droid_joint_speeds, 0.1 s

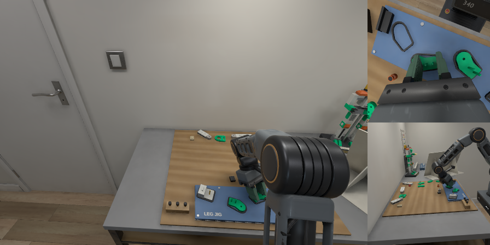R joints 2 26 107 -21 80 -25, 404 -79 54, -51 -34 -79, -55 83 -1, 32. Torso joints 356. Base. Camera 28 173 622, 82 6 -57, 7 -100 0

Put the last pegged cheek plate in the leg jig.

[0.00, -0.20, -0.05, 0.01, 0.22, -0.09, 0.66, 0.001, 0.000, 0.000, 0.00]
